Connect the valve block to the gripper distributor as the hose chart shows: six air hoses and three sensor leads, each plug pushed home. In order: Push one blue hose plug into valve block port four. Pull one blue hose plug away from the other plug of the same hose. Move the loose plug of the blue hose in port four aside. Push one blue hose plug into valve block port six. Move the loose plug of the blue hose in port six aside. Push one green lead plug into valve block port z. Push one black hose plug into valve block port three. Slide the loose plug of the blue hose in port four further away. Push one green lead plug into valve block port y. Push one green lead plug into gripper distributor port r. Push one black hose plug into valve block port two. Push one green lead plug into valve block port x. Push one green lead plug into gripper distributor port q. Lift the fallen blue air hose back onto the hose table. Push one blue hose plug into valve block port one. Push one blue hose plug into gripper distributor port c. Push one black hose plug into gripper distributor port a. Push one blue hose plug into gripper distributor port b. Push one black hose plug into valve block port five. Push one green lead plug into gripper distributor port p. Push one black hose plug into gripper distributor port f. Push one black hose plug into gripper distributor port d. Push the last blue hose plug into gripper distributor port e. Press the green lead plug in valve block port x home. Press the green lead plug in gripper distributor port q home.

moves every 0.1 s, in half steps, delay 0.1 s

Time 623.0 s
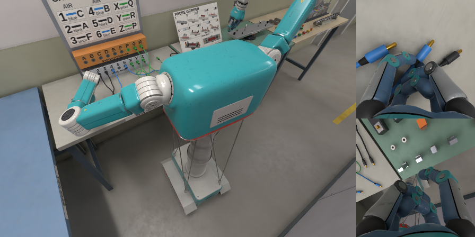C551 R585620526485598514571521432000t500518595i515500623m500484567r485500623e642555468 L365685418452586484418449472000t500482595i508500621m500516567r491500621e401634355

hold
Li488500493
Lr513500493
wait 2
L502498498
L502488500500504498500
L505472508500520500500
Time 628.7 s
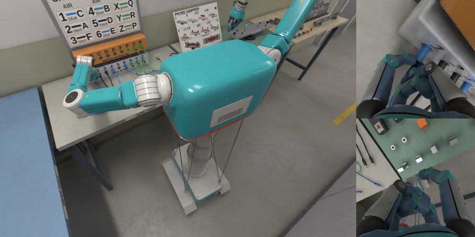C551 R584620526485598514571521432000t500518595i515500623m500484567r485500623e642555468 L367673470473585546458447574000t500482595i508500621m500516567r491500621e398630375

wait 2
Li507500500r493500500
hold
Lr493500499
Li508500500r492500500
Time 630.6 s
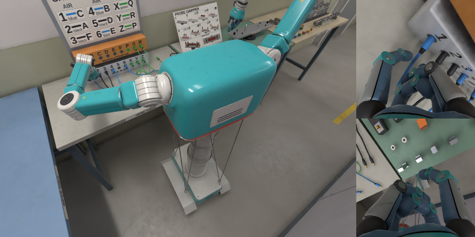C551 R584620526485598514571521432000t500518595i515500623m500484566r485500623e642555468 L371666460468585542449447568000t500482595i515500623m500516567r485500623e397625364

L519496404498444498500
L519498404498442498500
L517500404498442498500
L517500406498442498500
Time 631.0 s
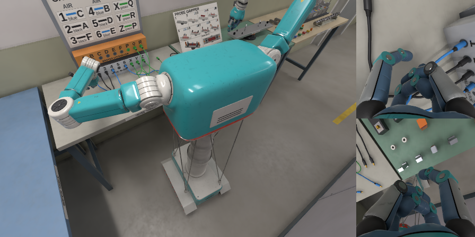C551 R585620526485598514571521432000t500518595i515500623m500484567r485500623e642555468 L375666439455586525426448542000t500482595i515500623m500516567r485500623e397621352

L517500406500442498500
L515502405500442498500
L513508405498444496500
L509516413498448496500
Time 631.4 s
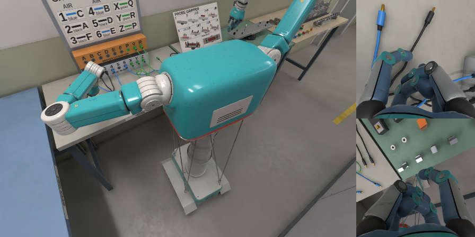C551 R585620526485598514571521432000t500518595i515500623m500484567r485500623e642555468 L378666421449586507415449511000t500482595i515500623m500516567r485500623e399617345

L501534438500462498500
L493550464500478500500
L491546485
L494530496
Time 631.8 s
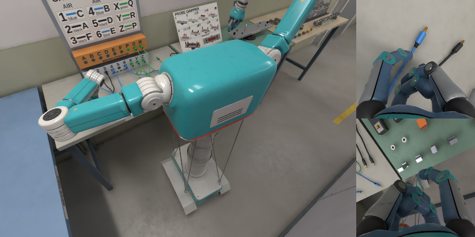C551 R585619526485598514571521432000t500518595i515500623m500484567r485500623e642555468 L378674406451587492414450486000t500482595i515500623m500516567r485500623e401618339

L498514498
hold
hold
hold
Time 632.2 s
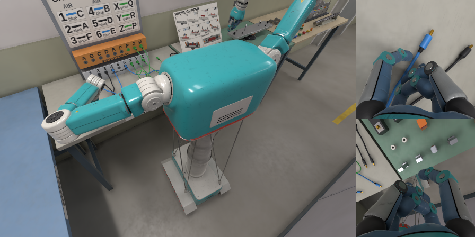C551 R585619526485598514571521432000t500518595i515500623m500484567r485500623e642555468 L377678406451587492415450486000t500482595i515500623m500516567r485500623e401620339

L494502500500494500500
L486506503500486500500
L482512505500482500500
L480514504500484500500
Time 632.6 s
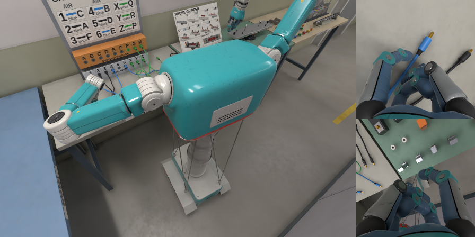C551 R585619526485598514571521432000t500518595i515500623m500484566r485500623e642555468 L375680406452587488416450479000t500482595i515500623m500516567r485500623e401623341

L484516501500488500500
L488518497500492500500
L490518497
L492516497
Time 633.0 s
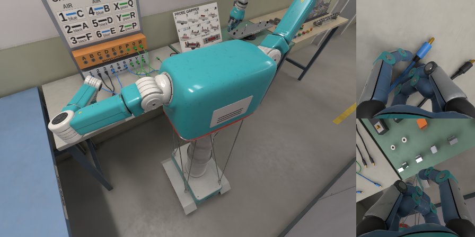C551 R585619526485598514571521432000t500518595i515500623m500484567r485500623e642555468 L372684406453587485417450473000t500482595i515500623m500516567r485500623e401626343

hold
Li500500501r499500501
Li501500502r498500502
Lr498500503
L500508498
L500512498i502500503r497500503
L500514496i502500502r495500502
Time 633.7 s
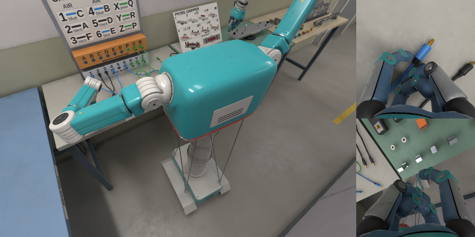C551 R585620526485598514571521432000t500518595i515500623m500484567r485500623e642555468 L371684406452586485418450473000t500482595i515500623m500516567r487500623e401627343

hold
Li502500499r498500499
Lr497500498
Li504500499r496500499
L500512498i493500500r507500500
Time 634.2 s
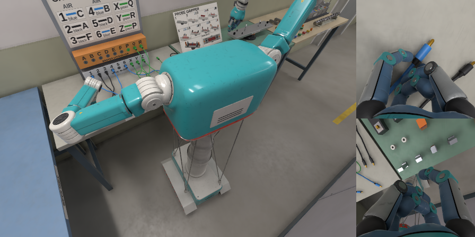C551 R585620526485598514571521432000t500518595i515500623m500484567r485500623e642555468 L371684406452586485418450473000t500482595i514500622m500516567r485500622e401627343

Li489500496r511500497
Lr510500497
Li496500499r503500499
Li499500500r498499501
